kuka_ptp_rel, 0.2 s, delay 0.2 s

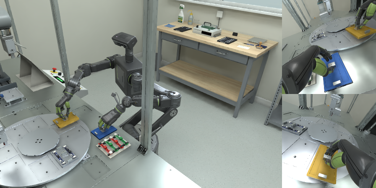R joints 90 -12 -80 55 -121 57 -115, 577 241 50, 1 38 -93, 96 24 11, 9, tips 14 34 124, 24 57 126, 6 58 126, -10 42 56, -22 41 51. L joints 86 112 -84 134 70 -46 58, 370 405 22, 26 -28 -93, -92 -37 -14, 25, tips 15 -27 124, 23 -67 125, 6 -67 125, -10 -40 66, -22 -39 59. Torso joints 235. Base. Camera 649 1513 939, -37 -77 -52, -90 43 2

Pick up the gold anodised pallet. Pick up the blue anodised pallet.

R: PTP_REL {A1 -0.07, A2 -1.94, A3 0.38, A4 -3.92, A5 0.88, A6 -0.82, A7 -2.28}
R: GRIP(0.0)
L: PTP_REL {A1 -0.41, A2 -0.02, A3 -1.09, A4 -0.01, A5 -1.42, A6 1.06, A7 0.69}
L: GRIP(24.4)
